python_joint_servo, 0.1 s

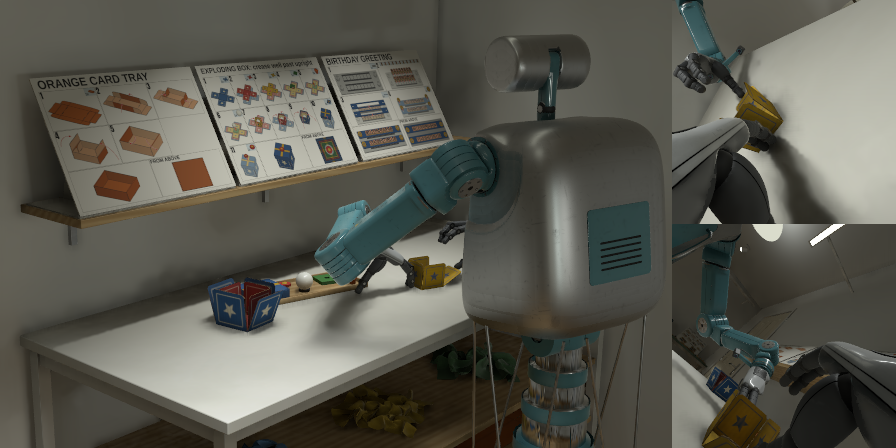R joints 76 42 -116 79 30 60 33, 453 -78 75, 6 85 -51, 4 51 86, 70, tips 15 4 124, 21 90 125, 4 90 125. L joints 45 35 -49 98 71 -68 -56, 471 119 6, 19 2 -98, 7 100 3, 96, tips 14 27 114, 21 -121 114, 5 -122 116. Torso joints 282. Base. Camera -1413 1514 740, 81 -54 -24, -55 -83 1
right.servo_j([1.330, 0.738, -2.019, 1.383, 0.530, 1.055, 0.582])
right.gripper.move(0.070)
right.move_thumb(0.015, 0.004, 0.124)
right.move_index(0.021, 0.090, 0.125)
right.move_middle(0.004, 0.090, 0.125)
left.servo_j([0.788, 0.615, -0.854, 1.714, 1.245, -1.192, -0.979])
left.gripper.move(0.096)
left.move_thumb(0.014, 0.027, 0.114)
left.move_index(0.021, -0.121, 0.114)
left.move_middle(0.005, -0.122, 0.116)
torso.move(0.282)
base.move(0.000, 0.000, 0.000)

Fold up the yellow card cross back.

right.servo_j([1.352, 0.739, -2.019, 1.420, 0.529, 1.005, 0.588])
right.gripper.move(0.071)
left.servo_j([0.793, 0.608, -0.867, 1.708, 1.224, -1.201, -0.967])
left.move_thumb(0.015, 0.028, 0.114)
left.move_index(0.022, -0.120, 0.115)
left.move_middle(0.005, -0.121, 0.117)
